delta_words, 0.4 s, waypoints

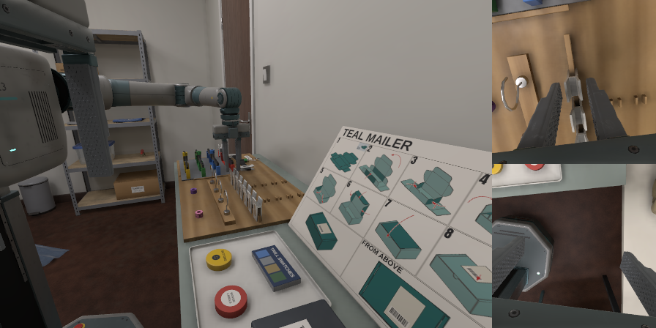R -166 76 187, 0 100 0, 6 0 -100, 128. L -59 272 856, 0 100 0, 96 0 29, 33. Base. Camera 352, -1 29 96, 100 3 0

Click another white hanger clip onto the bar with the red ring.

R right 0 tipaway 0 L down 14 near 1 tipaway 0 B500500500
